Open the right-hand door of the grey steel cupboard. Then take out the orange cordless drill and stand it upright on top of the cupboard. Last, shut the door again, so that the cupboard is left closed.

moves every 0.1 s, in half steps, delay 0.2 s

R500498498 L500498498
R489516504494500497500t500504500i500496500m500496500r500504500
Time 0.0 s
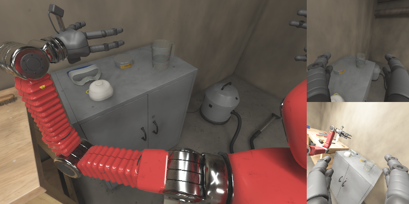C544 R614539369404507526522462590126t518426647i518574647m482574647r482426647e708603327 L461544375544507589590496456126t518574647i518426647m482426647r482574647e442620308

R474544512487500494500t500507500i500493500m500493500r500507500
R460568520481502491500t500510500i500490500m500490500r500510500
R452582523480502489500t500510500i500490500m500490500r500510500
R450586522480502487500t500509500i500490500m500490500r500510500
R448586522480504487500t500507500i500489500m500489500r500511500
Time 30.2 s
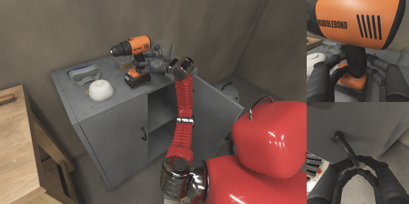C544 R619711395430572500508507599000t519496646i518505645m482504645r482494645e711660330 L488594418425524561562495578039t518524646i518469645m482471647r482523646e549660378

L501504496
hold
L501498496
hold
hold
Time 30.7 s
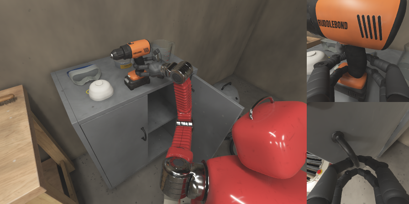C544 R619711395430572501508507599000t519496646i518505645m482504645r482494645e711660330 L488597418425523561562496578039t518524646i518469645m482471647r482524646e549663377

L498502498502500498500t500480492i500528490m500538483r500469487
Lt500493498i500510498m500514497r500489497
L497502495t500501500i500499500m500500501r500500501
Rt500515492i500480489m500481489r500521489 L495502493r500501500
Rt500512494i500483492m500485492r500517492 L493502493i500499500m500499500
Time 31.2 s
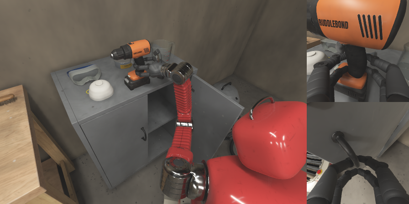C544 R619711395430572501508507599000t519496646i518505645m482504645r482494645e711660330 L488597418425523562563496578041t518526646i518469646m482470647r482525646e549663376

Rt500509496i500487494m500488495r500513494 L491502492t500499499i500499500r500499499
Ri500488494m500489495r500513494 L493502493t500501499i500496500m500497499r500501499
L493502493t500506500i500491500m500493499r500507500
Ri500487494 L491500491t500512500i500486500m500489499r500513500
L496498489t500516500i500481500m500487499r500518500
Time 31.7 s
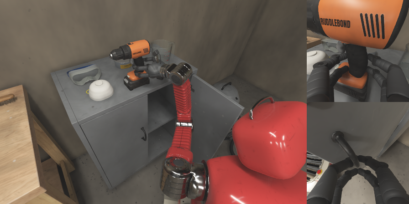C544 R619711395430572501508507599000t519495646i518506646m482505645r482494645e711660330 L487597417425523562563495578046t518529646i518467646m482468647r482528646e548663376

Rm500488494 L515494480t500517500i500485501m500489500
Rt500510495i500486493m500487493r500514493 L535488469i500489500m500490500r500511500
Rt500512494i500484492m500485492r500516492 L554478454t500508500i500492500m500491500r500509500
Rt500510495i500487494m500488494r500513494 L562476443500496500500t500507500i500492500m500490500r500510500
Rt500511495i500486493m500487494r500515493 L548476431503488505500m500493500
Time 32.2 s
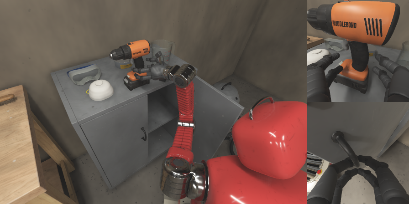C544 R619711395430572501508507599000t519495646i518506646m482505645r482494645e711660330 L492596411425523562562495578088t518550646i518447646m482452647r482548646e551663376

Rt500510495i500487494m500488494r500513494 L520478426504482511500i500498500e498506498
L485484429504476513500t500501501i500501500e473514506
L456488432506470515500i500502500
L437492437506468515500i500503500
Rt500508496i500489495m500491495r500511495 L429492438504468515500
